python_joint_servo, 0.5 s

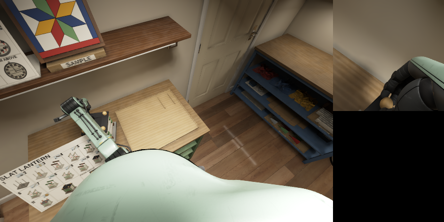R joints -28 29 79 -10 -73 18, 702 306 189, 0 1 -100, 98 17 0, 15, tips 19 40 148, 31 74 149, 7 74 150, -14 51 68. Torso joints 818. Base. Camera 97 -23 936, 52 -18 -83, -33 -95 0
arm.servo_j([-0.481, 0.515, 1.376, -0.182, -1.270, 0.309])
arm.gripper.move(0.015)
arm.move_thumb(0.019, 0.040, 0.148)
arm.move_index(0.031, 0.074, 0.149)
arm.move_middle(0.007, 0.074, 0.150)
arm.move_ring(-0.014, 0.051, 0.068)
torso.move(0.818)
base.move(0.000, 0.000, 0.000)

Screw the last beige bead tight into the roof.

arm.servo_j([-0.604, 0.637, 1.163, -0.566, -1.484, 1.053])
arm.gripper.move(0.000)
arm.move_thumb(0.021, 0.050, 0.145)
arm.move_index(0.029, 0.068, 0.147)
arm.move_middle(0.008, 0.067, 0.147)
arm.move_ring(-0.014, 0.052, 0.068)
